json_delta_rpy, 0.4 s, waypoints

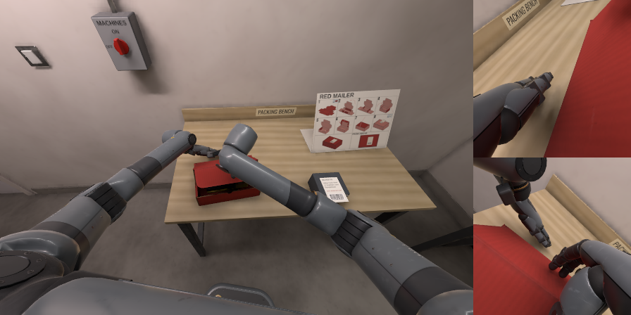R 542 93 173, -14 -3 -99, 93 35 -14, 84, tips 17 -3 124, 28 97 125, 6 97 125, -17 97 121. L 631 233 32, -26 -15 -96, -87 47 16, 26, tips 58 -103 74, 33 -143 97, 6 -149 106, -22 -144 97. Base. Head 8 50. Camera 126 10 722, 64 9 -77, 14 -99 0

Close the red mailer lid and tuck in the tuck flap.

{"right": {"position": {"x": 0.2, "y": 0.7, "z": -0.9}, "rotation": {"roll": 0.0, "pitch": -0.1, "yaw": 0.0}, "grip": 0.72, "thumb": {"thumb_x": 0.1, "thumb_y": 4.3, "thumb_z": 0.7}, "index": {"index_x": 0.1, "index_y": 0.1, "index_z": 0.2}, "middle": {"middle_x": 0.0, "middle_y": 0.1, "middle_z": 0.0}, "ring": {"ring_x": -0.1, "ring_y": -0.2, "ring_z": -0.1}}, "left": {"position": {"x": -23.3, "y": 16.1, "z": -1.8}, "rotation": {"roll": 0.1, "pitch": 0.0, "yaw": 5.7}, "thumb": {"thumb_x": 0.1, "thumb_y": 0.5, "thumb_z": 0.5}, "index": {"index_x": 0.3, "index_y": -0.1, "index_z": -0.1}, "middle": {"middle_x": 0.0, "middle_y": -3.8, "middle_z": -4.9}, "ring": {"ring_x": 0.5, "ring_y": -0.3, "ring_z": -0.4}}}
